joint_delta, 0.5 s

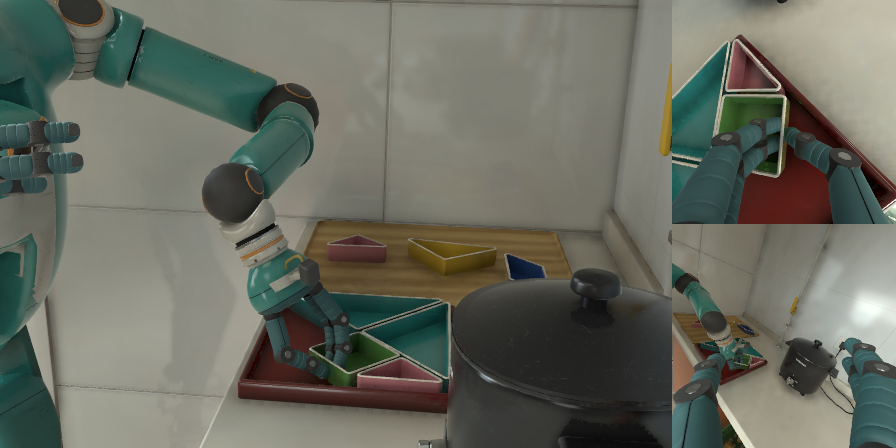R joints 23 45 10 125 98 -54 39, 443 -161 338, 48 88 -7, 81 -41 42, 126, tips 0 -75 146, 12 74 147, -12 74 147. L joints 60 50 -66 112 -145 83 -36, 501 174 29, 51 9 -85, -29 -92 -28, 0, tips 0 8 144, 12 -8 146, -12 -7 146. Torso joints 479. Base. Camera 1003 -600 521, -51 80 -32, 84 54 1

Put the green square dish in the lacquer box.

L500500500500500500500515t500510501i500490501m500488501 B500500500
